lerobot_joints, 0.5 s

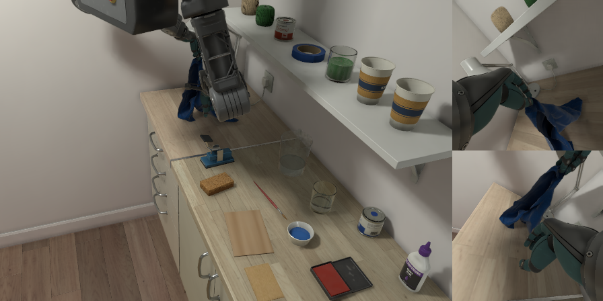R joints 3 25 -59 99 6 -43 16, 322 9 143, 1 0 -100, 68 73 0, 32, tips 15 23 124, 21 70 125, 4 70 125, -12 71 122. L joints 15 50 -61 125 -12 -74 81, 418 172 297, 19 2 -98, -97 -13 -19, 0, tips 17 -47 123, 21 -64 124, 4 -52 126, -13 -53 121. Torso joints 732. Base. Camera -646 -1049 958, 59 57 -57, 72 -69 6
{"right_j1.pos": 3.1, "right_j2.pos": 24.8, "right_j3.pos": -58.8, "right_j4.pos": 99.2, "right_j5.pos": 5.7, "right_j6.pos": -43.4, "right_j7.pos": 15.6, "right_grip.pos": 34, "right_thumb_x.pos": 14.6, "right_thumb_y.pos": 23.1, "right_thumb_z.pos": 123.9, "right_index_x.pos": 20.9, "right_index_y.pos": 70.4, "right_index_z.pos": 125.3, "right_middle_x.pos": 4.0, "right_middle_y.pos": 70.5, "right_middle_z.pos": 125.2, "right_ring_x.pos": -12.4, "right_ring_y.pos": 71.2, "right_ring_z.pos": 121.7, "left_j1.pos": 14.8, "left_j2.pos": 49.8, "left_j3.pos": -61.2, "left_j4.pos": 125.5, "left_j5.pos": -11.8, "left_j6.pos": -74.1, "left_j7.pos": 81.1, "left_grip.pos": 0, "left_thumb_x.pos": 17.0, "left_thumb_y.pos": -47.2, "left_thumb_z.pos": 123.5, "left_index_x.pos": 20.7, "left_index_y.pos": -63.9, "left_index_z.pos": 124.4, "left_middle_x.pos": 3.9, "left_middle_y.pos": -52.1, "left_middle_z.pos": 125.6, "left_ring_x.pos": -12.7, "left_ring_y.pos": -53.1, "left_ring_z.pos": 121.5, "t1.pos": 732.0, "forward.pos": 0.0, "left.pos": 0.0, "turn_left.pos": 0.0}

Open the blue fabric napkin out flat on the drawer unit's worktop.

{"right_j1.pos": 3.1, "right_j2.pos": 24.8, "right_j3.pos": -58.8, "right_j4.pos": 99.2, "right_j5.pos": 5.7, "right_j6.pos": -43.4, "right_j7.pos": 15.6, "right_grip.pos": 34, "right_thumb_x.pos": 14.7, "right_thumb_y.pos": 23.7, "right_thumb_z.pos": 123.9, "right_index_x.pos": 20.8, "right_index_y.pos": 69.8, "right_index_z.pos": 125.3, "right_middle_x.pos": 4.0, "right_middle_y.pos": 69.8, "right_middle_z.pos": 125.1, "right_ring_x.pos": -12.3, "right_ring_y.pos": 70.6, "right_ring_z.pos": 121.7, "left_j1.pos": 15.2, "left_j2.pos": 50.9, "left_j3.pos": -62.8, "left_j4.pos": 133.2, "left_j5.pos": -24.3, "left_j6.pos": -77.1, "left_j7.pos": 82.1, "left_grip.pos": 0, "left_thumb_x.pos": 15.1, "left_thumb_y.pos": -48.3, "left_thumb_z.pos": 123.0, "left_index_x.pos": 20.6, "left_index_y.pos": -63.6, "left_index_z.pos": 124.3, "left_middle_x.pos": 4.2, "left_middle_y.pos": -49.6, "left_middle_z.pos": 124.3, "left_ring_x.pos": -12.7, "left_ring_y.pos": -53.2, "left_ring_z.pos": 121.5, "t1.pos": 731.9, "forward.pos": 0.0, "left.pos": 0.0, "turn_left.pos": 0.0}
